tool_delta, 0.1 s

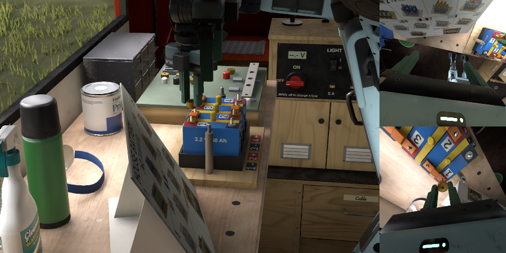R -3 486 1322, 0 100 0, 77 0 -63, 25. L 34 324 1060, 0 100 0, 17 0 99, 110. Base. Camera 669, -1 39 92, 100 2 0

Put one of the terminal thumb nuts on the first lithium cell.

R500499505500500500475
